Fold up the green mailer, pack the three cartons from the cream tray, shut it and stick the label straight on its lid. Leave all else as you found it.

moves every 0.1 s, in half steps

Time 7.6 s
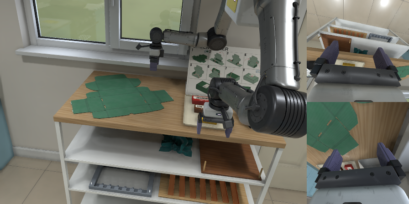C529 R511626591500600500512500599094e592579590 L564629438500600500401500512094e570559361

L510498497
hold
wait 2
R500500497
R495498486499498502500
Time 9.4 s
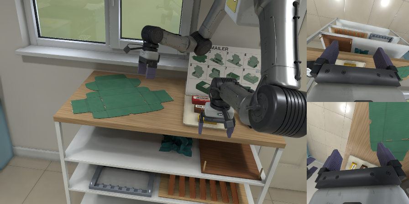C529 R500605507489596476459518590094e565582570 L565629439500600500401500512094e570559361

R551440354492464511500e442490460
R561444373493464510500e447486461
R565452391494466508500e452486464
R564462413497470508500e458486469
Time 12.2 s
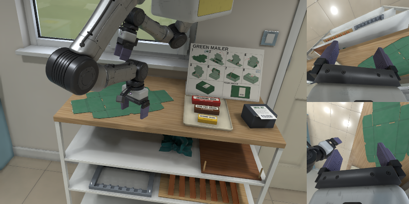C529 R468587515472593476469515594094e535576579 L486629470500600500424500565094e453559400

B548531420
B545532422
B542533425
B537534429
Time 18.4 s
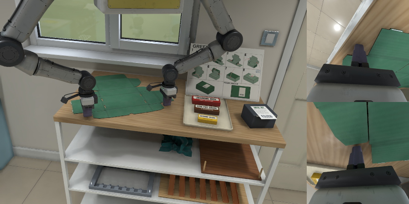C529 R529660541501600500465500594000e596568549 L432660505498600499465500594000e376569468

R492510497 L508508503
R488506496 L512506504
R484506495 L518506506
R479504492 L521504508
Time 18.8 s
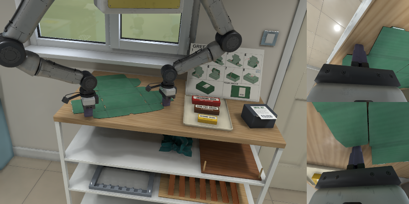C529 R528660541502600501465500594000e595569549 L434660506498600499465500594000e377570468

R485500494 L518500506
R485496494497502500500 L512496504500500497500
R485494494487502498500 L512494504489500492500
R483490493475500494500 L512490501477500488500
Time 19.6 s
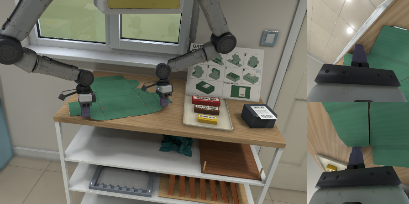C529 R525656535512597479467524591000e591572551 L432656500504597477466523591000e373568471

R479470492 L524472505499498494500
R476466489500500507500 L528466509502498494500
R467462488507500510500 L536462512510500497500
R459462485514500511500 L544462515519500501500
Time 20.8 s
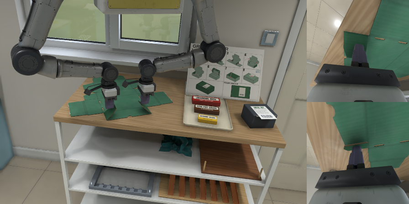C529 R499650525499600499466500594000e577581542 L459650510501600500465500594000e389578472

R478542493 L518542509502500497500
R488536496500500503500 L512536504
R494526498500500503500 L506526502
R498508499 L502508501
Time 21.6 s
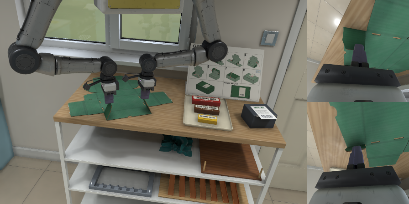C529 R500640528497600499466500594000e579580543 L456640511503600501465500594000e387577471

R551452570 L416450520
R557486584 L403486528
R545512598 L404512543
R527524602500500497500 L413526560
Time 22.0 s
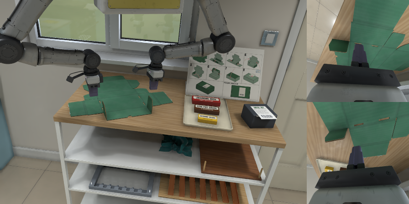C529 R510639547497600499465500594000e590572553 L436639519503600501465500594000e373568472

R510534604 L424534573499500502500
R498538603502500497500 L432536579498500503500
R496540604502500497500 L438538581499500504500
R494538602502500497500 L437538583499500504500
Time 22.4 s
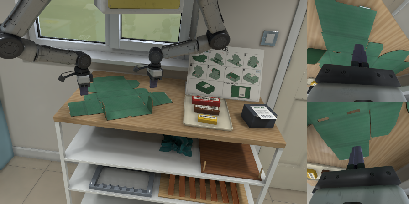C529 R510647569499600500466500594000e587570563 L421647536500600500465500594000e369566482

R496538604501500496500 L437538583
R496538596 L441536576500500503500
R496530559501500498500 L466530547
R500520517 L491522513499500502500
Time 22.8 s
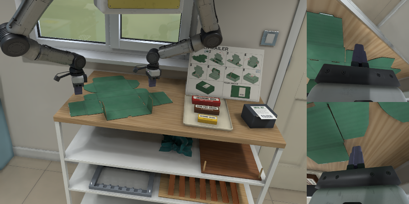C529 R509654586502600500466501594000e580570570 L411654549499600500465500594000e370568491

R501510496 L501512496
hold
R500500500
hold
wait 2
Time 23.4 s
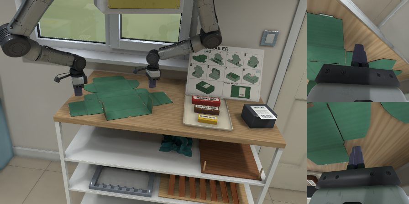C529 R509655585502600500466500594000e579571570 L411655549498600499465500594000e370568492

R500514500 L503514500
R497528500500498500500 L506528499500498500500
R496528499 L507528500
R494518498 L506518502
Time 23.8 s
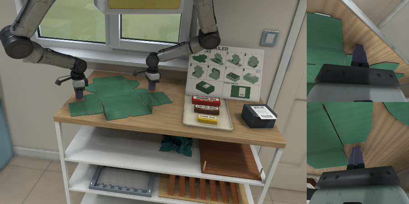C529 R509659585502600500465500594000e577572569 L412659549498600499464500593000e373570492

R492508497 L508508503
R488506496 L512506504
R482506494 L516506505
R479506492 L522504507
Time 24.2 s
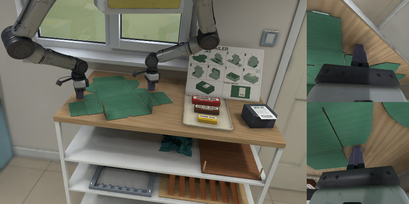C529 R507660585502600500465500594000e576573569 L413660549498600499464500593000e374571493

R485500494 L516500505
R489496494502500504500 L515496503504500498500
R489494494512500507500 L514492505514500501500
R486492495523500512500 L514492505525502506500
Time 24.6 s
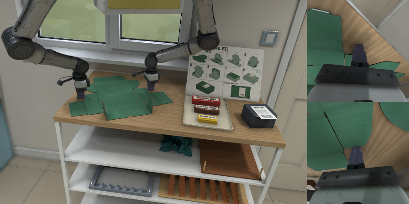C529 R507659585502600505465496594000e576573568 L413659550495600502464496593000e374571492

R486492492528500516500e519500481 L513492502531502508500e500500473
R488488493527500515500e517500480 L515488503530500507500
R485482494517498510500 L516482505520500503500
R483478493 L518478506
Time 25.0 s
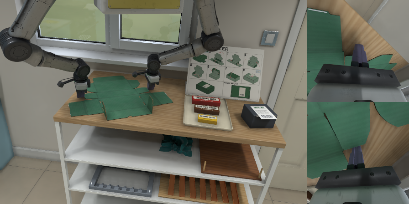C529 R507657585495597523466477591000e580573564 L414657549488597520465477591000e373571486

R479472492 L521472508
R474466491496500505500 L524466511
R467462488489500502500 L534462515493502492500
R459462485481498499500 L543462516484500488500
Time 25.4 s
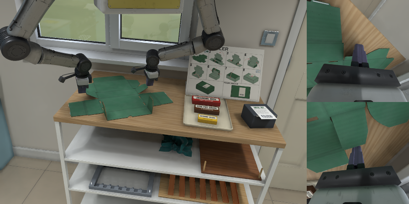C529 R504650584496598521466479592000e581572566 L416650550489598519466479591000e372570487

R449466482476498495500 L550466520478500486500
R448470479475500494500 L551470518477500488500
R441480479479500495500 L556482522480500490500
R438494479484500498500 L562496523486500492500
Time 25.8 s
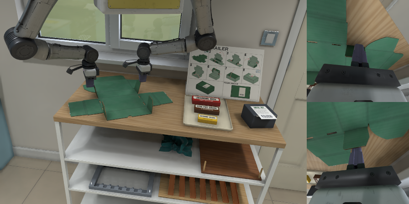C529 R493644580500600504465496593000e571575570 L427644555497600503464496593000e376572496

R438512477490500500500 L562512523493502492500
R444528478496500502500 L557526520
R456538482498500503500 L544538515501500496500
R469542487499500504500 L533544512
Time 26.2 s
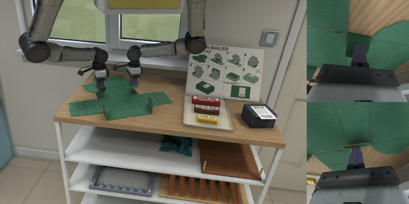C529 R481649575499600499465501594000e559579568 L440649559501600500465500594000e386577502

R479542492 L520542507501500498500
R488538493499500502500 L512536504501500498500
R495526496499500502500 L506526502
R498508499 L503508500501500498500
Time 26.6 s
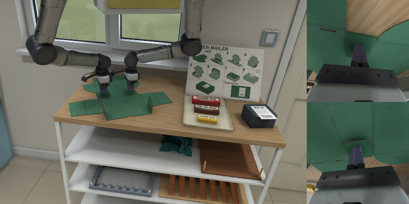C529 R478657574497600499465500594000e555581566 L443657560503600501465500594000e391580504

R504464501 L497464498
R513420502 L489420492
R530406500 L477406481
R552416494 L466416462
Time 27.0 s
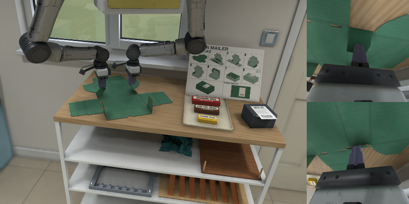C529 R481643574497600499465500594000e562578568 L440643558503600501465500594000e384577501

R576448484 L453448438
R594480480 L444480424
R601506478 L436506418
R601520485 L434520421499500502500
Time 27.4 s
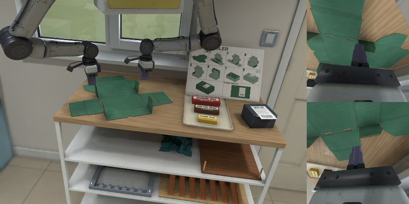C529 R497637571497600499465500594000e580572566 L431637545503600501465500594000e371569488

R599532491501500498500 L431532429498500503500
R597540497501500496500 L431540435498500503500
R596542498501500496500 L429542435499500504500
R597542497501500496500 L429542435499500504500
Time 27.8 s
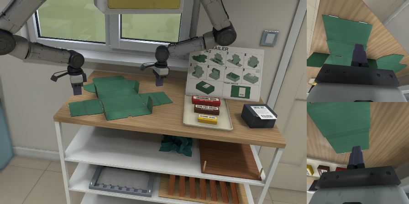C529 R521645569499600499465500594000e595564563 L414645528501600500465500594000e363561476

R598542495501500496500 L430542433
R590540496502500497500 L433540439498500503500
R554532498 L460532463
R517522500 L488522489
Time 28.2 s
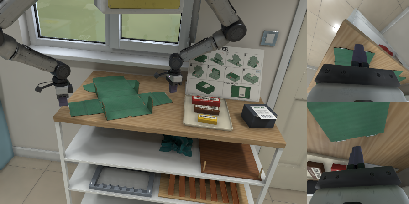C529 R539654568501600500465500594000e603558560 L401654516499600499465501594000e360555470

R499510502 L499510502
hold
hold
R500500500
R500502500 L500502500
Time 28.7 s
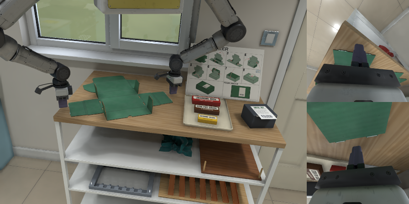C529 R539655568501600501465500594000e602559560 L401655516499600499465501594000e360556470

R498514499 L502514501
R497526498 L504526501
R497526498 L506526502
R496518499 L506518502
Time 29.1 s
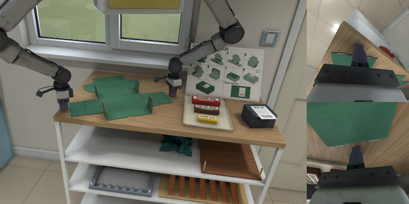C529 R538659568501600500465500594000e600561559 L401659516498600499465501594000e363558471

R491510498 L508510503
R488506496 L512506504
R482506494 L515506506
R478506493 L521504508
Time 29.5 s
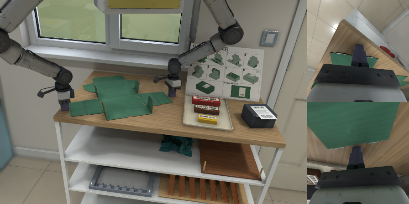C529 R537660568502600501465500594000e599562559 L403660517498600499465500594000e363559471

R484502495 L512500504
R488496496502500501500 L506496502503500500500
R488494496512500507500 L506492502515500503500
R491492496523500512500 L508490503525500506500
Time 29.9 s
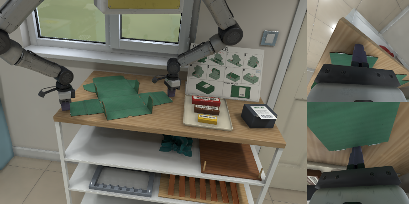C529 R536659568501600505465496593000e600562558 L403659517495600503465496593000e364560470

R494490495529500514500 L511490498530500507500
R491486496529500514500 L510488503531500508500e508496469
R488476496522500511500e515492483 L512476504524500505500
R485464497511500508500 L516466505513500502500
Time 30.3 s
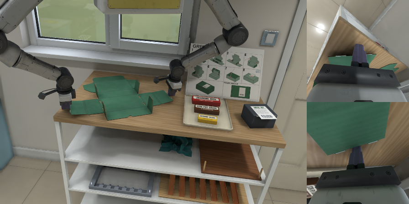C529 R536656567494597524466475591000e603561552 L403656517488597522466475591000e365558463

R475456494 L524456511507500500500
R467452488 L533452512
R457456484500498503500 L541456515
R454464481 L545464516
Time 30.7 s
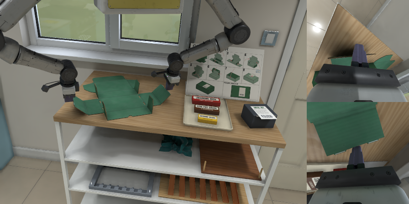C529 R531646566493596527466473590000e604560552 L409646519487596525466473590000e364557462

R451462482 L549462518
R450458480 L551458518
R447458481 L553458519
R455466484 L545466516
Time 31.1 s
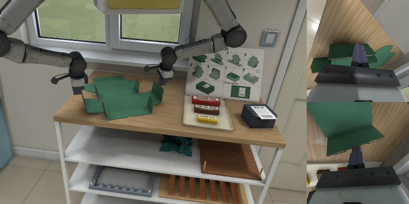C529 R521638561492596526466473590000e601564551 L419638523488596525466473590000e367561463

R494496498 L506496502
R541530515 L459530485
R567548524494500498500 L433548476495500496500
R570548527488500496500 L430550473489500494500
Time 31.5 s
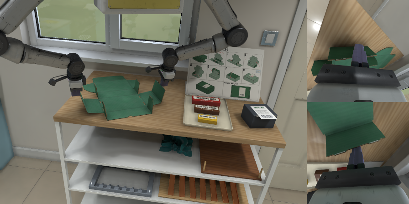C529 R526642563493597525466474590000e603561552 L414642521489597523465474590000e365558463

R561538525480500493500 L437538478480500493500
R550518520474500491540 L449524478474500491500
R520468510473500493540 L479508465482500491500
R488424493478500493540 L512498444489500494500
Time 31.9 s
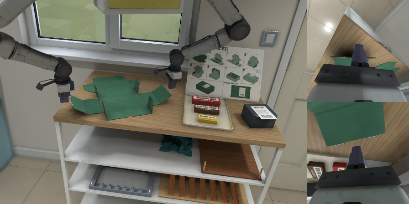C529 R536644568498600508465492593000e606555559 L403648515495599509464490593000e360553464

R452426477485500497540 L525494432491500496500
R424452469491500498540 L525492436492502497500
R403478463496500499540 L523492438495500496500
R400494461498500499540 L531494438495500496500
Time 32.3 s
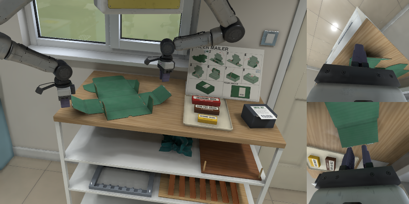C529 R521633562500600500465500594027e599561560 L409646501498600504464496593000e360550459

R401500459500500500540 L539496444492500497500
R400498461500500500534e413562490 L547498453494500498500
R400500461 L556500464497500498500
R400502461 L561502475
